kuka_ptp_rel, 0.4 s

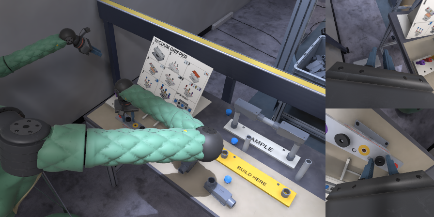R joints 70 51 -93 122 -112 81 -141, 604 -177 81, 1 0 -100, -57 82 0, 34. L joints 39 41 -40 99 -123 59 -3, 897 221 158, 55 -45 -70, -62 -78 1, 19. Torso joints 745. Camera -143 -794 1153, 60 34 -72, 49 -87 0

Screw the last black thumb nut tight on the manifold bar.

R: PTP_REL {A1 -0.57, A2 0.03, A3 0.71, A4 0.01, A5 -0.13, A6 0.42, A7 5.54}
R: GRIP(0.0)
